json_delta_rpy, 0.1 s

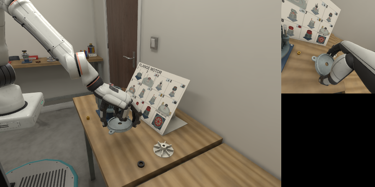R 569 -309 110, 1 0 -100, 98 -22 1, 105, tips 21 6 177, 34 132 178, 9 132 178, -14 60 80, -31 59 73. Base. Camera 459 -889 512, 30 86 -41, 95 -32 3

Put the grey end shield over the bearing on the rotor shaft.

{"arm": {"position": {"x": 0.3, "y": 3.6, "z": 4.9}, "rotation": {"roll": 0.0, "pitch": -0.1, "yaw": -2.9}, "grip": 0.66}}
